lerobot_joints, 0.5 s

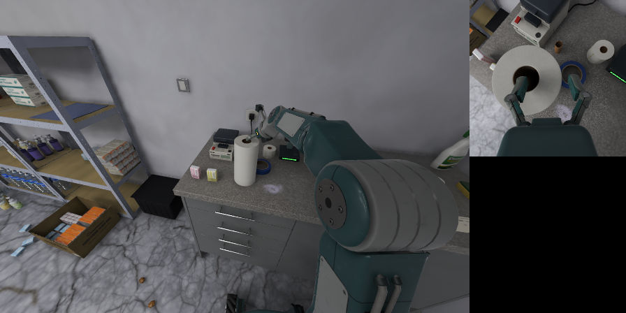R joints -8 17 87 30 36 138, 635 153 242, 60 39 -70, 54 -84 0, 58. Camera 28 166 587, 79 10 -60, 12 -99 0
{"j1.pos": -8.5, "j2.pos": 17.1, "j3.pos": 87.2, "j4.pos": 29.8, "j5.pos": 36.5, "j6.pos": 138.0, "grip.pos": 83}

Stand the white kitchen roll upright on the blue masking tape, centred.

{"j1.pos": -8.8, "j2.pos": 18.4, "j3.pos": 87.6, "j4.pos": 30.9, "j5.pos": 34.7, "j6.pos": 136.8, "grip.pos": 83}
